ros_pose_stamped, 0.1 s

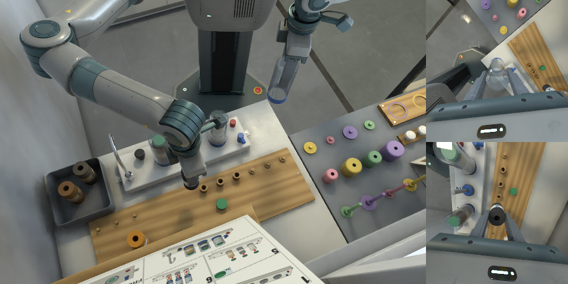R 648 -109 175, 2 0 -100, 92 38 2, 43. L 409 135 286, 0 0 -100, 99 -14 0, 57. Base. Camera 933 -56 964, -43 1 -90, -1 100 1
right_pose: {position: {x: 0.6481, y: -0.1087, z: 0.1752}, orientation: {x: 0.556, y: 0.831, z: 0.006, w: 0.007}}
right_gripper: {position: 0.0431}
left_pose: {position: {x: 0.4085, y: 0.1349, z: 0.2861}, orientation: {x: 0.754, y: 0.657, z: 0.000, w: 0.001}}
left_gripper: {position: 0.0570}
base: {forward: 0.0000, left: 0.0000, turn_left: 0.000}

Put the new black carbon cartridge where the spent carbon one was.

right_pose: {position: {x: 0.5949, y: -0.1120, z: 0.2242}, orientation: {x: 0.557, y: 0.831, z: 0.002, w: 0.001}}
right_gripper: {position: 0.0345}
left_pose: {position: {x: 0.4085, y: 0.1350, z: 0.2866}, orientation: {x: 0.754, y: 0.657, z: 0.001, w: 0.001}}
left_gripper: {position: 0.0455}
base: {forward: 0.0000, left: 0.0001, turn_left: 0.000}
